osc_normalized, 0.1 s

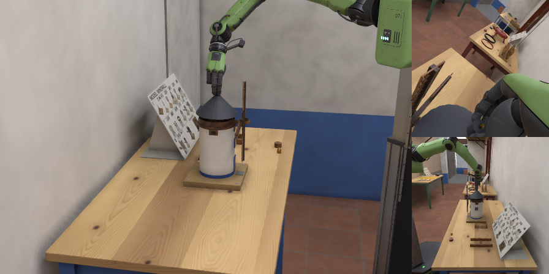R 476 -457 1140, 5 -2 -100, 65 76 1, 14, tips 15 31 124, 24 61 125, 7 60 125, -10 43 56. Base. Camera 1477 1161 1643, -48 -81 -34, -86 51 0

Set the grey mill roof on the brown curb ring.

[0.003, 0.004, -0.007, 0.000, 0.000, 0.000, 0.99, 0.000, 0.000, 0.000, 0.000, 0.000, 0.000, 0.000, 0.000, 0.000, 0.000, 0.000, 0.000, 0.000, 0.000, 0.000]
